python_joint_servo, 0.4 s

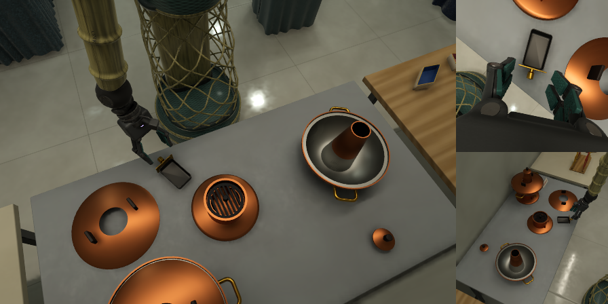R joints 132 5 -17 126 -65 26 -151, 627 -339 92, 34 16 -93, 40 -92 -1, 70. Torso joints 683. Base. Camera 1075 -312 882, -39 20 -90, 42 91 2
arm.servo_j([2.306, 0.080, -0.299, 2.194, -1.133, 0.447, -2.632])
arm.gripper.move(0.070)
torso.move(0.683)
base.move(0.000, 0.000, 0.000)

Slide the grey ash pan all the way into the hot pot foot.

arm.servo_j([2.278, 0.143, -0.234, 2.144, -1.346, 0.239, -2.446])
arm.gripper.move(0.057)
